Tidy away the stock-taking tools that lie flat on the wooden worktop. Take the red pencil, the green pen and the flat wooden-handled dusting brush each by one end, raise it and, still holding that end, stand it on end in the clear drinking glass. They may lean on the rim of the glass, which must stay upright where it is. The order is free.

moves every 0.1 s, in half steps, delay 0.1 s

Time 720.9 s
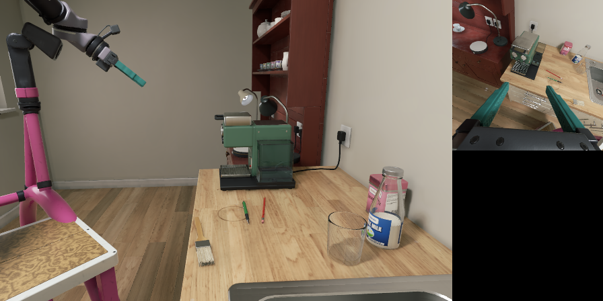C515 R432507483573565520531494405080e382434378

hold
R514498495
R539496488
R569500473
R592506458
R603514447
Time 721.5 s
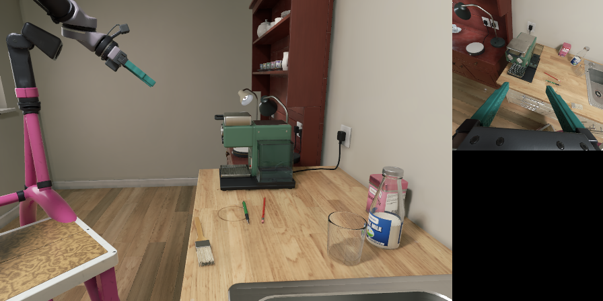C515 R443507479573565520531494405080e385433376

R603524441
R600534436499496502500
R594542434498492506494
R589550433497484512500
R582558433495472517487
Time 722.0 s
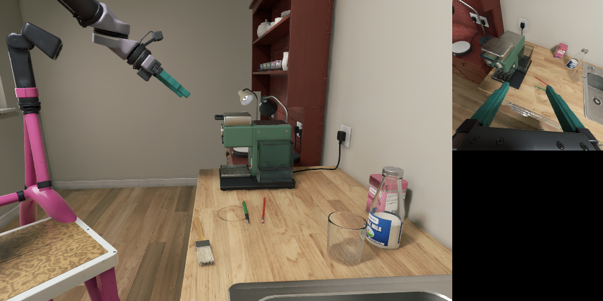C515 R468515464571567522534495406080e393430368

R577560436495462517500
R571562438497456512500e546498467
R565562445501452502494e549502474
R561558452508452492500
R553552458516454486495
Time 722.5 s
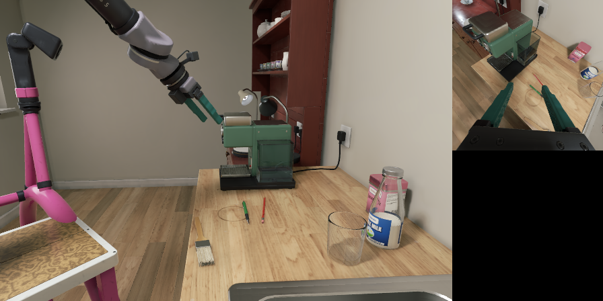C515 R491533446551574544568497426061e405429359

R542546466521458485500e564516486
R537548469525456486493e582526489
R540554467526452488500
R537568464518448495493
R535578464504446501500
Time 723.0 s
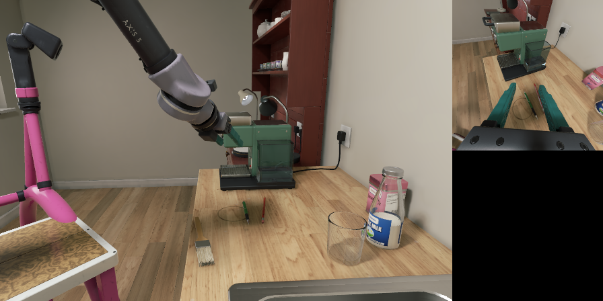C515 R503548436534557575591498460042e425435355

R530588465488448507494
R529600462471452507500e581568524
R525606469467460506500
R521606483472472503500
R516592494482486499500
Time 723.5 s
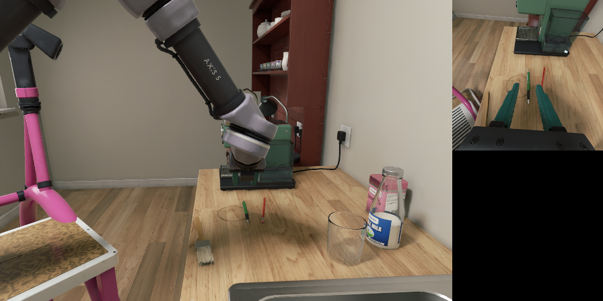C515 R511574426499570571600500501036e451453357

R507566506
R502540507498500499497
R498520506500500500497
R497508505
hold
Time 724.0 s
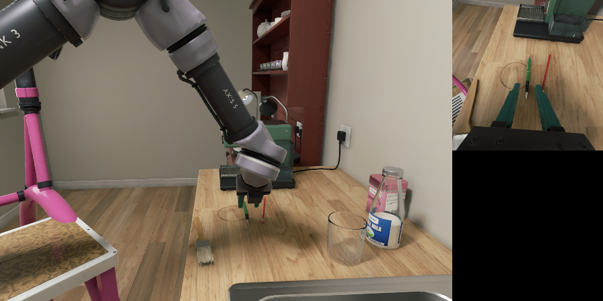C515 R513588427496574567600500506033e459464363

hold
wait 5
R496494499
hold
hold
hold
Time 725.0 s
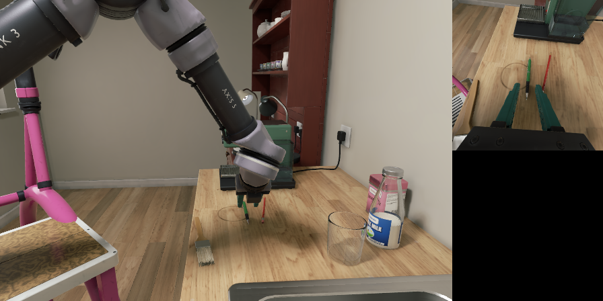C515 R513587427496574567600500505033e459464363

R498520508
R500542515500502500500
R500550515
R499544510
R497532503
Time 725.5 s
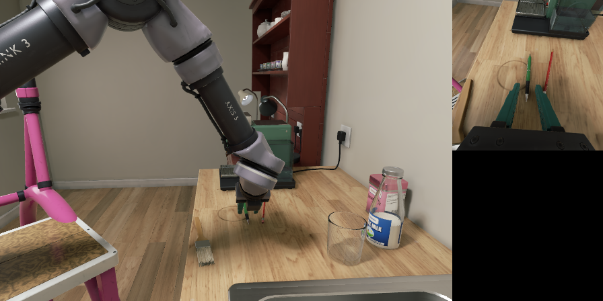C515 R513595430497574567600500505033e462469364

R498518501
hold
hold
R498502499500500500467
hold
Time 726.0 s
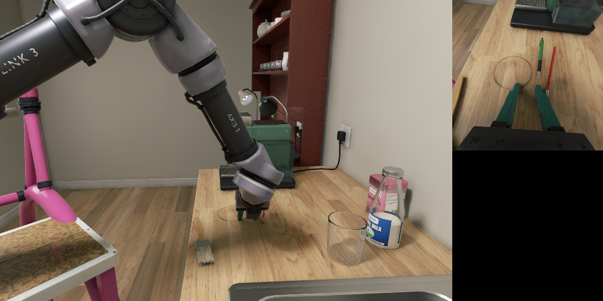C515 R513599430497574567600500505033e464472365

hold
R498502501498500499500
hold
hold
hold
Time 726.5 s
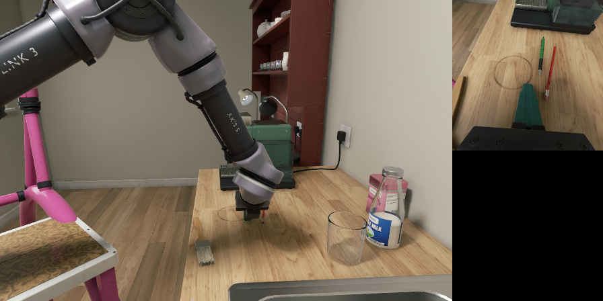C515 R513599430497575567600500505000e464472365

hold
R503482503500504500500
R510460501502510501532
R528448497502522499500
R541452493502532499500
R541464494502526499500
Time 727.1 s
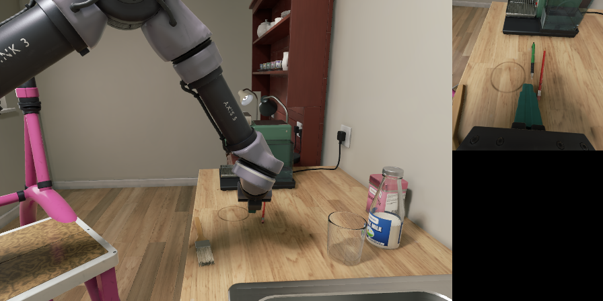C515 R517592430505574567600500493000e462468364

R533480494502514501500
R519492497e501502504
R511496499
hold
hold
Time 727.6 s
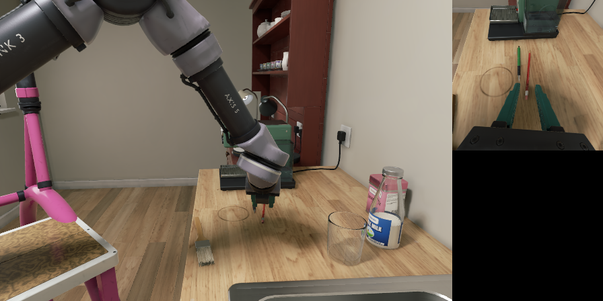C515 R524588429511573567599500483032e460466363

hold
R498496499
R498500501
R500516508501502498500
R500536516
R500542515
R499540510
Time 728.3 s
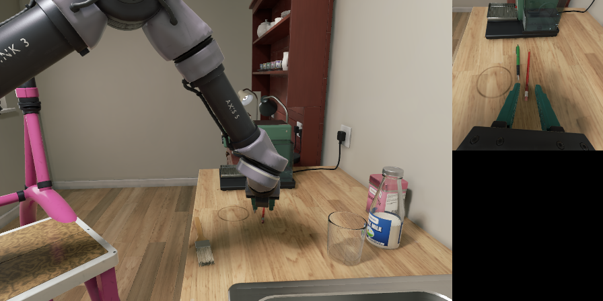C515 R524592431512573567598500483032e462469364

R498528506
R498516501
R498504499
R498500499
R498498499500500500468
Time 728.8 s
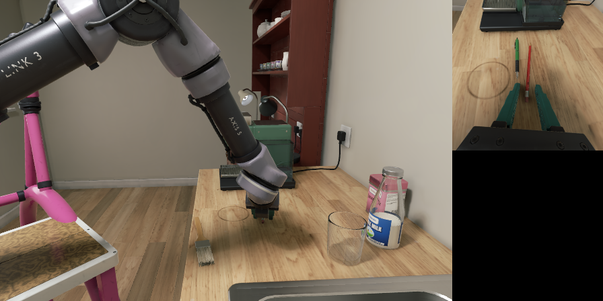C515 R525599432512573567598500483032e465474365

hold
hold
hold
hold
R498498501
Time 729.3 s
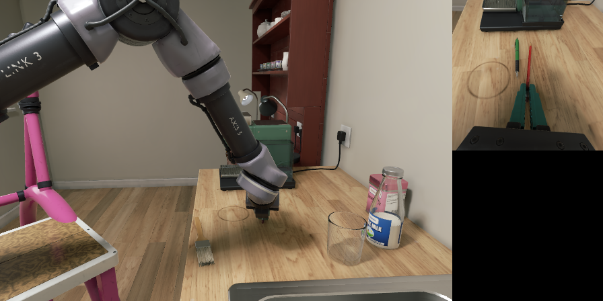C515 R525599432512573568598500483007e465474365

hold
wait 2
R500474500499498498500
R503444497497496495500
R509414488494494484500
R518398480489490472500
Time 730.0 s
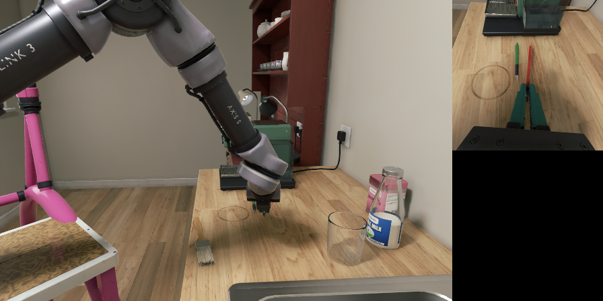C515 R526592431513573567599497485007e463470365

R529388469482486460500
R537392456474482451500
R546398446467478447500
R552406439460476448500
R553418435453474452500e442464522
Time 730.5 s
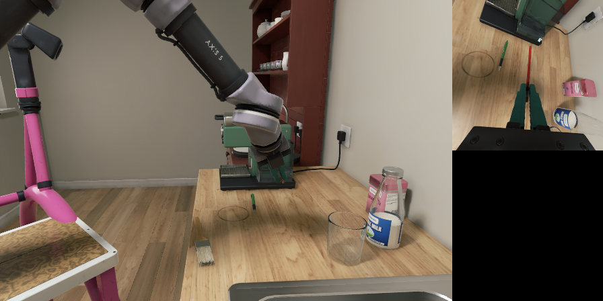C515 R534566422532577556592460503007e446451363

R553426434448474455500e447478533
R558434431444472462500
R560438425440470467500
R563446420438470475500
R567454414438470483500
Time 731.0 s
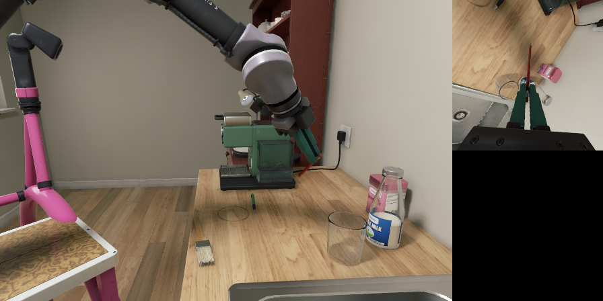C515 R551545401552581526561443555007e434446371

R565468414442472491500
R561480421454476496500
R546492438471486499500
R530500456485494500500
R516502477
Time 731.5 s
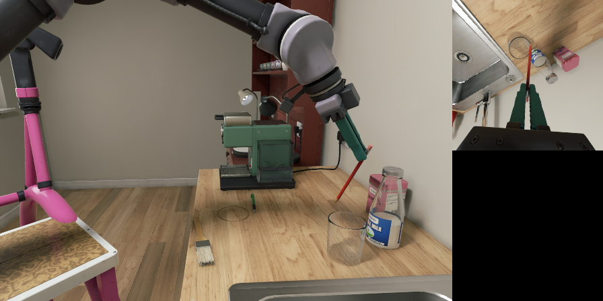C515 R567540381554584503544468584007e440453376

R509502488
hold
hold
hold
R498518499
R499542498500498500500
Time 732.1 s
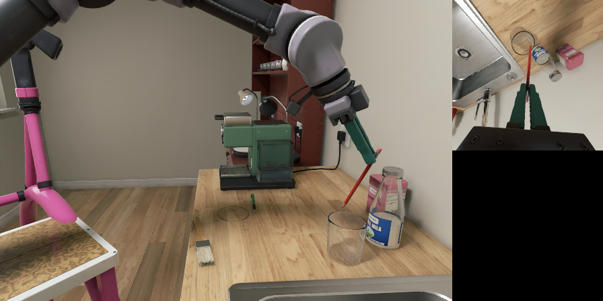C515 R569540379554584503544469585007e443455375

R499562498
R498570499
R499566502
R498558499
R496546499
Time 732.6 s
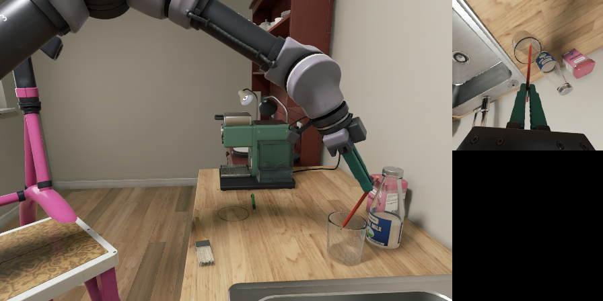C515 R569556379554584503543470585007e448460376

R498534501
R498522501
R498512499500500500540
R496502499500500500540
R498498499500500500540
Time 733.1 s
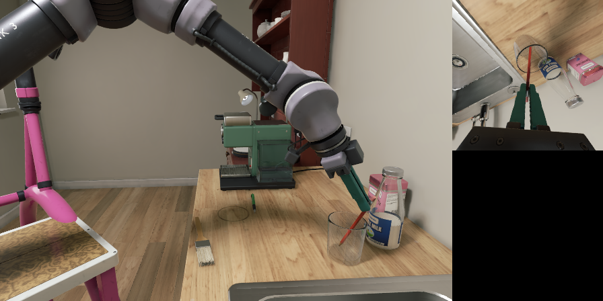C515 R569565379554584503543470585007e451463376

R498496501500500500540
R498496499500500500540
R498496499501500498520
hold
hold
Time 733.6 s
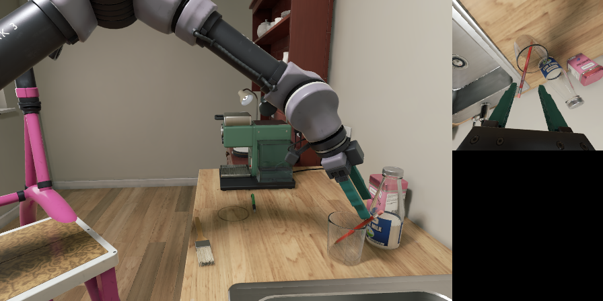C515 R569565379554584503543469585047e451463376

hold
R496498499
hold
hold
hold
R485476500
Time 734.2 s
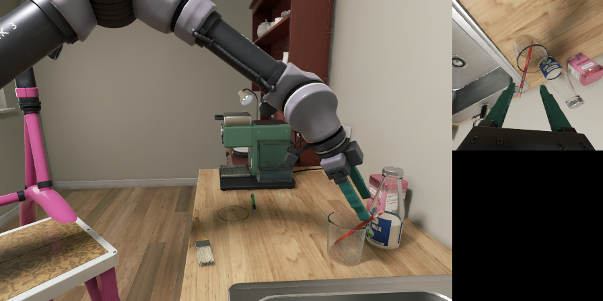C515 R569566379554584503543469585054e451463376

R468456504502500501500
R446448523518508501500
R432458546537518502495
R426478567552524508500e465446451
R428498582560526514491
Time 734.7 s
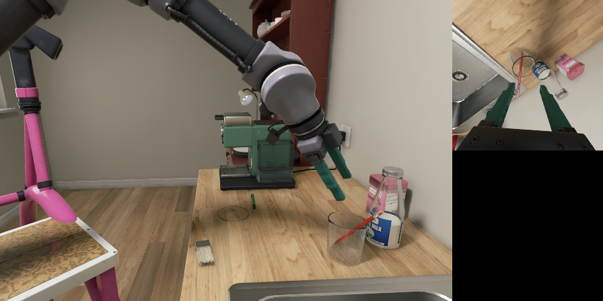C515 R557556385554583514550455574054e442452371

R431512587562526523500
R432518589560526531497
R434526592556524538500
R434532592553522543497
R434538590549522550500
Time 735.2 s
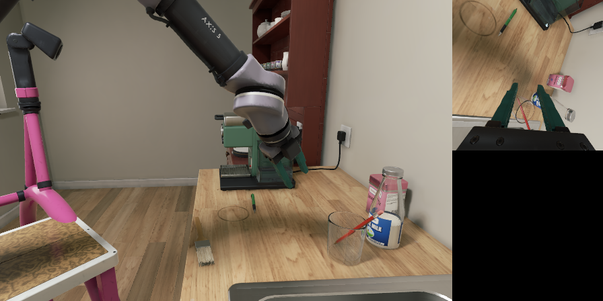C515 R539561409540579546578444529039e443447358

R436546591543522557497
R438556591534518559500
R441564590526516559500
R452566578518512550500
R464566563511510536500
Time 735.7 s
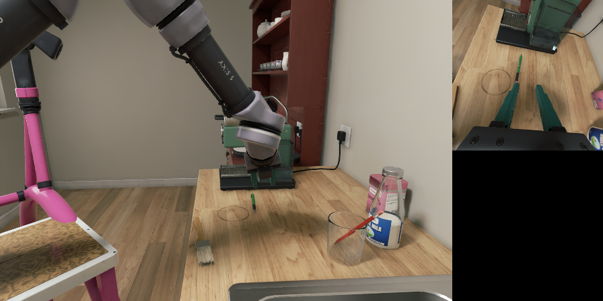C515 R523576433511575566599487499036e454457360

R478554542507506521500
R487538525
R495522511
R496512507500500500500
hold
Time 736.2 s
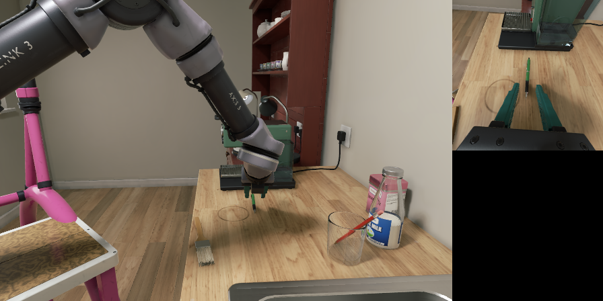C515 R519587442503573568600500495036e461468365

hold
hold
R500518508
R499538518
R499546518500498500500e518536519
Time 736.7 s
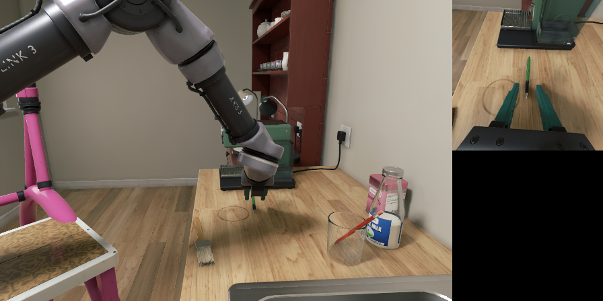C515 R519591443503573568600500496036e462470366

R499540512e514532516
R498528506
R498516501
hold
R498500499
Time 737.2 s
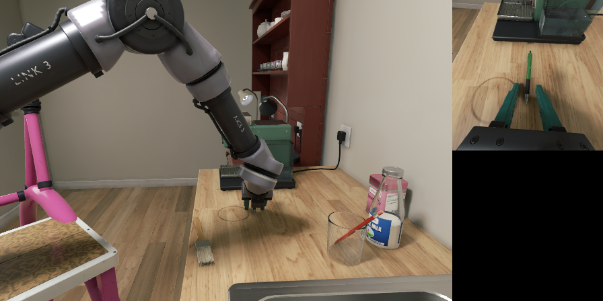C515 R519599446502573568600500496036e466477369

hold
R498500499500500500465
hold
hold
hold
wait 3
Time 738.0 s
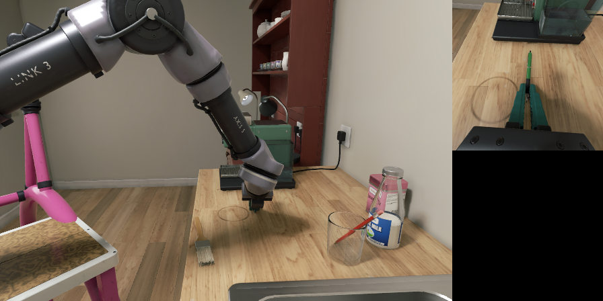C515 R520599445502573569600500496008e466477369

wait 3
R500472500499500498500
R503442497498500491500
R514412485496498476500
R527396470492494461500
R541392455481490447500
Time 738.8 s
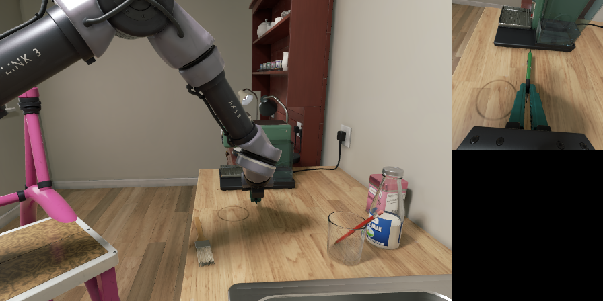C515 R521589444508573568600491497008e461469367

R552398446473486439500
R556410438465484439500
R559420433456484440500
R560430431448484447500
R563438428442484453500
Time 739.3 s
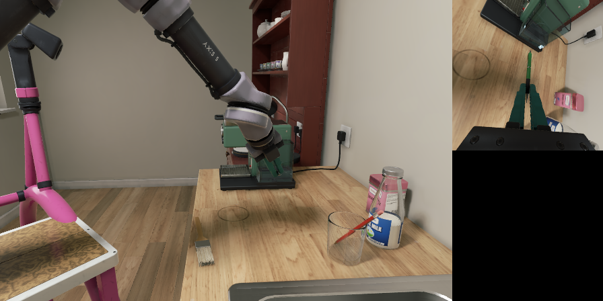C515 R534565431537576553584448515008e444450365

R564444424438482462500
R565448420434482470500
R569452415429482479500
R570458409428482489500
R570468409435482497500
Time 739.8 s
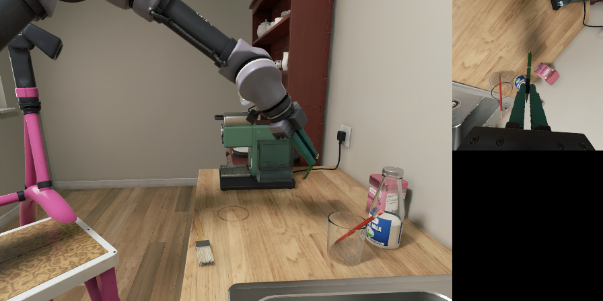C515 R553549408559579515554447565008e431452385

R565480414444486501500
R550492431462490504500
R533500453481496503500
R520502470
R509502488
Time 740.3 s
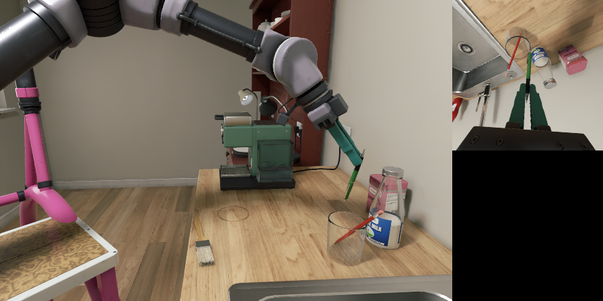C515 R569545388558580488545480587008e439464392

hold
hold
hold
R498520499500498500500
R499544498
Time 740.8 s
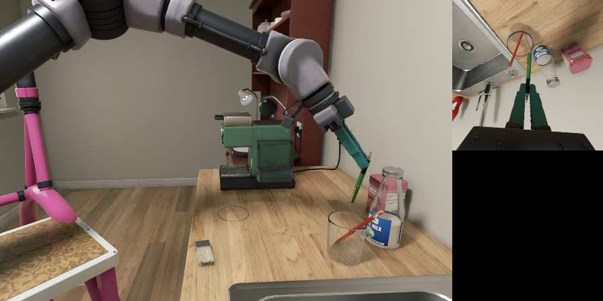C515 R570546386559580488545480587008e440465391

R499562498
R496568499
R496568499
R498560499498498499500
R498546499
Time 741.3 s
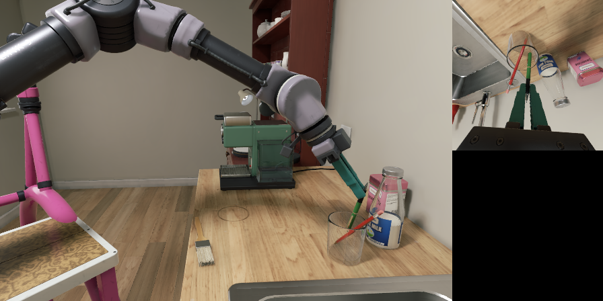C515 R570563386559580488544481587008e444471393

R496534499500500500500
R496522501
R498512499500500500540
R498502499500500500540
R498498499500500500540
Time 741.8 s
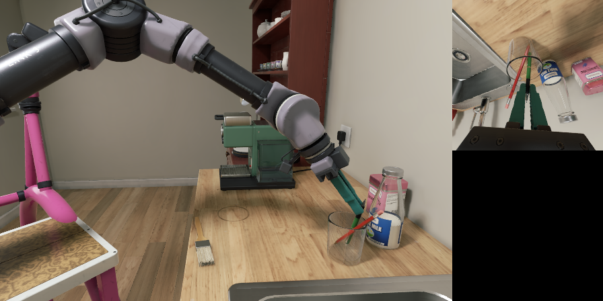C515 R570571386559580488544481588008e447475395

R498496499500500500540
hold
hold
hold
hold
R481476503
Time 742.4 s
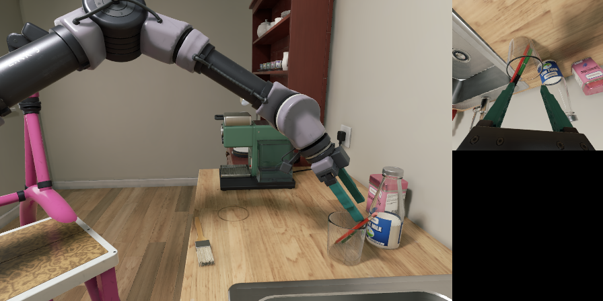C515 R570571386558580487544481588056e447475395

R459454506504500501500
R426448505525506507500
R399460498545512516500
R376478491555520527500
R366496491556524538500e477412386
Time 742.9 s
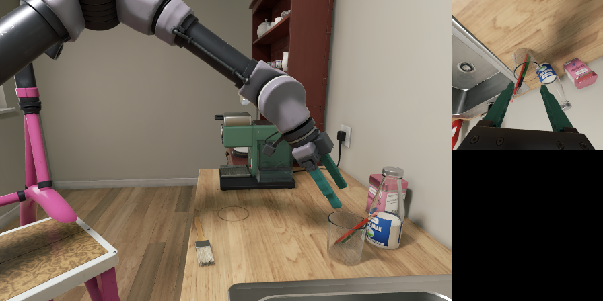C515 R556562386554584499549469581056e439458385

R362508488555528542500e480432397
R363516486551530543503
R363526486548530544500
R366532489548530546500
R368542491546528552500
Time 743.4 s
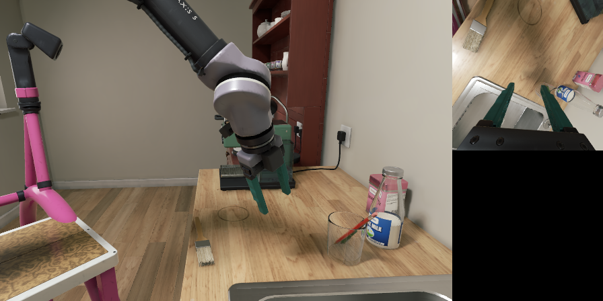C515 R520565383526591532580461546056e433440358

R373552495545524558500
R390564501536518557500
R409568507526512550500e574550487
R437562510516506533500e562548500
R466550512506502516500
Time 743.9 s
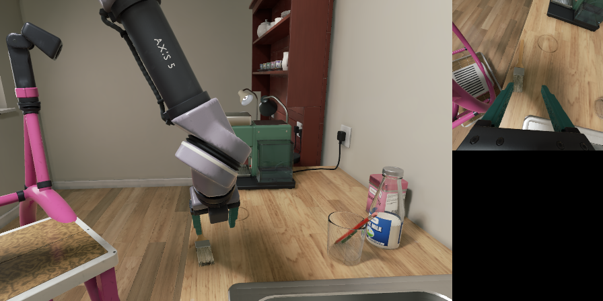C515 R490580383494580559598493518059e445445347

R485532508
R494516507
hold
hold
hold
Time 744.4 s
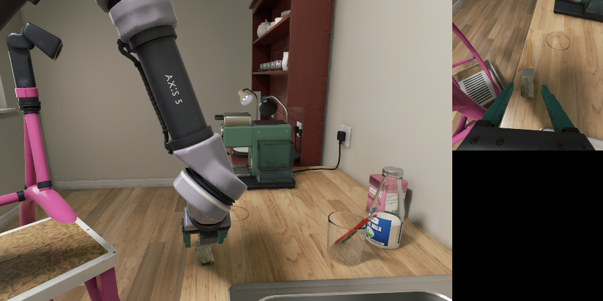C515 R486588384489578562598500517059e451451348

hold
hold
R499500502
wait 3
R497516512502498501500
R497536520502496501500
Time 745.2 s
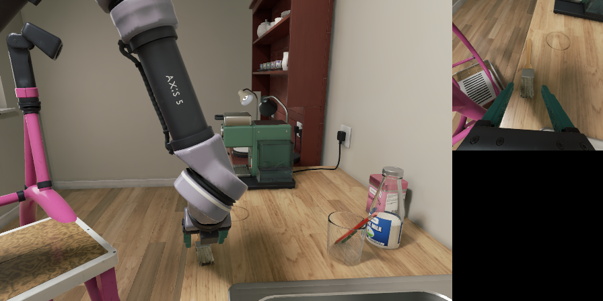C515 R486588385489578561598500518059e451451348

R499546520
R498540514500496500500
R498528508
R498518501
hold
